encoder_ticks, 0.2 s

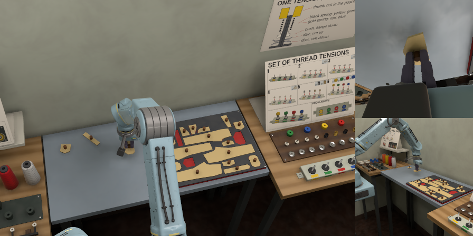R joints 8 49 13 91 -27 49 11, 629 -1 61, 0 0 -100, -22 -98 0, 10. Torso joints 540. Base. Camera -263 146 1343, 59 -22 -78, -29 -95 5
2140,2604,2192,3082,1737,2601,2177,10,540,0,0,2048

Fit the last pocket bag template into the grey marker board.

2217,2601,2196,3093,1734,2594,2097,1,540,0,0,2048
